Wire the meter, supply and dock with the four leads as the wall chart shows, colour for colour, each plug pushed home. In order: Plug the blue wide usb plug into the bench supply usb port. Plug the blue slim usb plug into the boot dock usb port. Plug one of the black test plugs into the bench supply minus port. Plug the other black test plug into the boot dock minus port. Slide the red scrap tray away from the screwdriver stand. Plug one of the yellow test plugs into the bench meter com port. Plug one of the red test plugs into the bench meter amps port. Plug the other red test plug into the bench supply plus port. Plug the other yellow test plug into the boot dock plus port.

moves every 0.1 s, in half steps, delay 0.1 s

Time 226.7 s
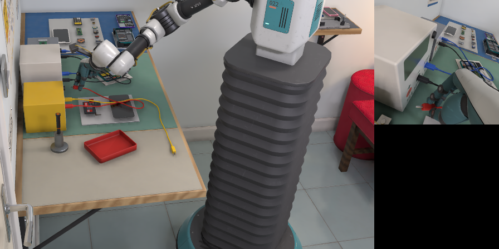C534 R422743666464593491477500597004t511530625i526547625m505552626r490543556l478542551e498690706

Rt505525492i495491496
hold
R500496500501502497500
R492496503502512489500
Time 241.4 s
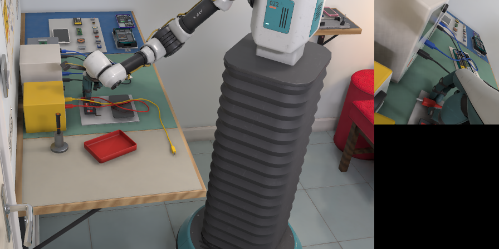C534 R430751660490600501482497598011t514534624i523559625m506560625r490540566l479540559e501702687

Rt503521492m500491496r500500497
Rr500500497l501501498
Rl500500498
Ri499489497r500500497l500500498
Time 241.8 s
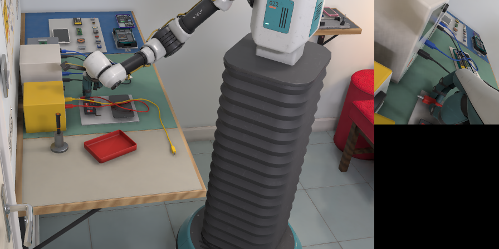C534 R430751660490600501482497598006t515537623i523559625m506557624r490540562l479540556e501702687

Rm499491496l500500498
hold
R502492499t502521491r500501497l500501498
R502488499
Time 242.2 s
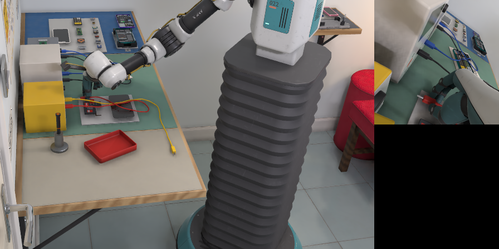C534 R430751660490599501482497598006t515537623i524558625m506557624r490540559l479540553e501702687

R501478502499500504500
R499468504497498514500i498488495m500490496r500501499l500501499
R495462510494496519500
R486464516492494520500
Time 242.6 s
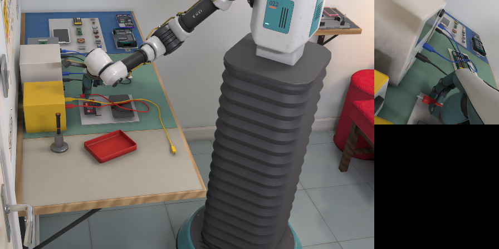C534 R430747660484599499481498598005t515537623i524558625m506557624r490541557l478542552e500699693

R478474523494496519500r499501499
R475484524494496519500
R478494521494496519500
R481496518494494519500
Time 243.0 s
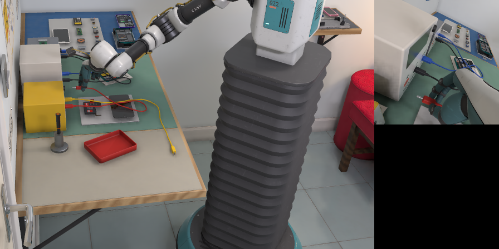C534 R425743664473596495479499598005t515537623i524558625m507557624r490542556l478542551e498694701

R489496510497496514500
hold
R502496499499500503500
hold
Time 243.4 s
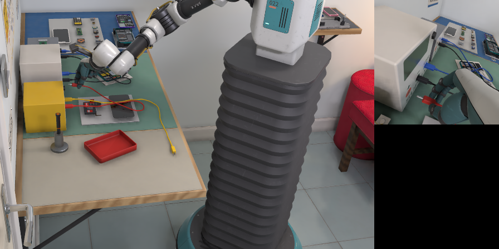C534 R422742667464593491476500597005t515537623i524558625m507557624r490542556l478542551e498690707

hold
R495498498503504490500
R488496496504510482500
R485496495506514475500
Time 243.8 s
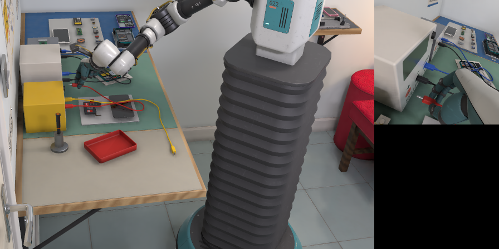C534 R422742667465593492477500597005t515537623i524558625m507557624r490542556l478542551e498690706

R487494492505512473500
R488492491505512473500
R489490493505512477500
R492494495503508486500
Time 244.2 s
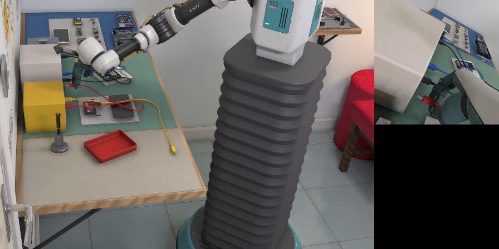C534 R419742666483598497486500599005t515537623i524558625m507557624r490542556l478542551e494694693

R492496496
R495496498
R496496499
R493496498
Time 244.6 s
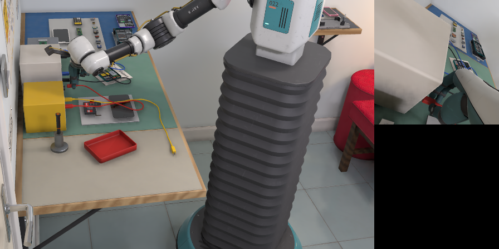C534 R417742665489599499489499599005t515537623i524558625m507557624r490542556l478542551e493694685

R493496498500500500500
R495496498
R494496496
hold
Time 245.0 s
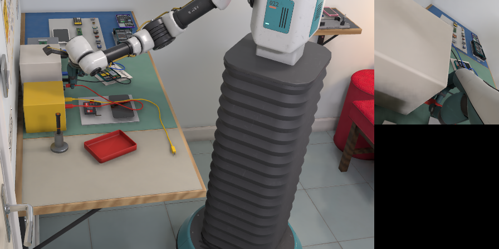C534 R416742665489599499489499599005t515537623i524558625m507557624r490542556l478542551e493694684

hold
hold
R494496494
R488496491
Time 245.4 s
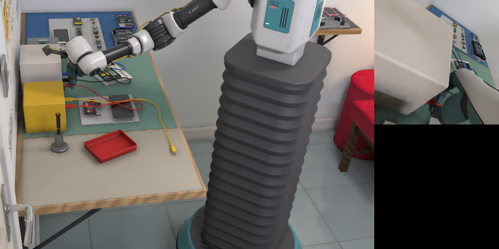C534 R416742665490599500489499599005t514537623i524558625m507557624r490542556l478542551e493694683

R487496492
R488496491
R488494491
R486494490
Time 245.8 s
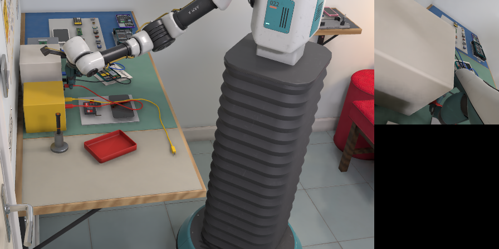C534 R415742664490599500490499599005t514537623i524558625m507557624r490542556l478542551e492694680

R483494489
R481496488
hold
R485494488
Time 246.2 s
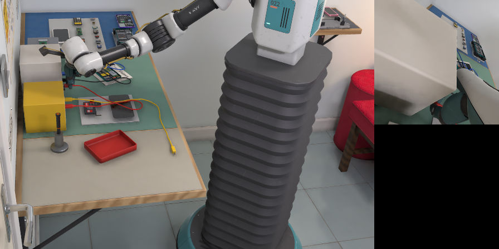C534 R414742664491600500490499599005t512538623i524558625m506558625r490542556l478542551e492694677

hold
hold
R495496493
R501496496
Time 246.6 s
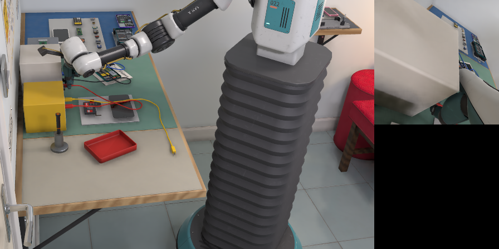C534 R413742664490600500490499599005t513538623i524558625m506558625r490542556l478542551e492694677

R504496499
R506496500
R506496500
hold
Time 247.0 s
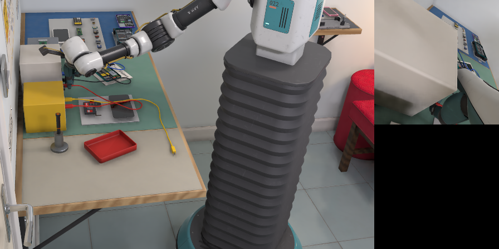C534 R413742664489599500489499599005t514538623i524558625m507558624r490542556l478542551e492694680

Rt503515495i498491497m499493497r500501499
Rt503517494i498490497m499492497
Rt503519493i498489496m499491496r500501500
Rt503517494i498490497m499492497r500500501
R500498500t502506497i499497498m499498498r500500503l500499501
Rt501494500i500505500m500506500r500498507l501499504
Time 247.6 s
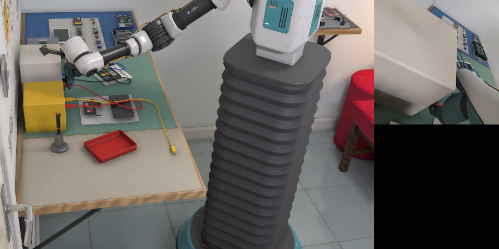C534 R414742664489599499489499599006t514538624i524559625m507558625r490543556l478542551e492694681

Rt501490501i500507500m500508501r500498508l501498505
Rt501490501i500508500m500509501l500499504
Ri499504500m500504501r500499503
R505486502503494501500t500498500m500501500r500500502l500500502
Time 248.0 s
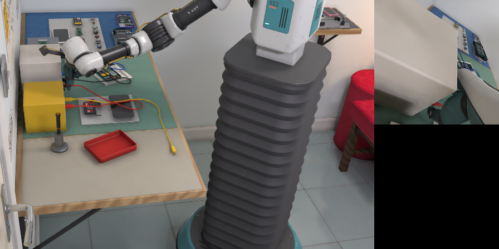C534 R413742664489599499489499599021t515529624i524565625m506565625r490541564l479540556e492694680

R511472502506484506500
R523460494512468509500r500500501
R537458474512452509500l500500501
R555464451510444505500
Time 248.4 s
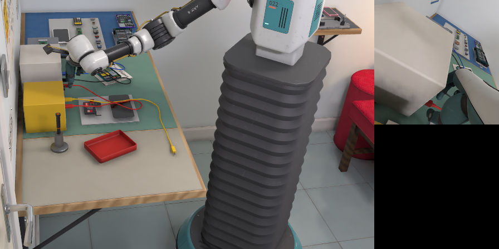C534 R415738664486599502478495597024t515527624i523566625m506566625r490541566l478540558e493694686

R571474432507440502500
R584482421504438499500
R591486416502440495500l501499501
R595488415500442494500
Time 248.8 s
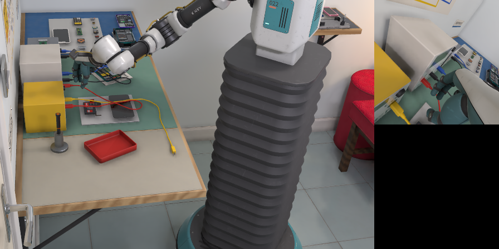C534 R428733652483599501442489581024t515527624i523566625m506566625r490540566l478540559e500698695

R594488413497444492500
R592490412495448493500
R588492409494450494500
R588492407494450494500
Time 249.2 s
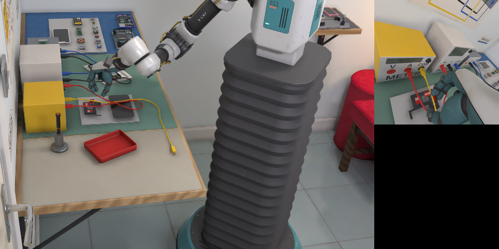C534 R449730633489599493413493549024t515527624i523566625m506566625r490540566l479539559e516711689

R587492405494450496500
R575494413497454499500
R563496426501462502500
R540498452503474503500
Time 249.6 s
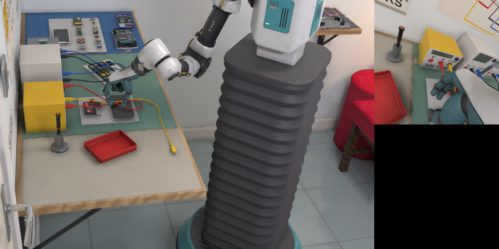C534 R463729617494599488402496522024t515527624i523566625m506566625r490540566l479539559e530718678

R519498476
hold
hold
R503498501
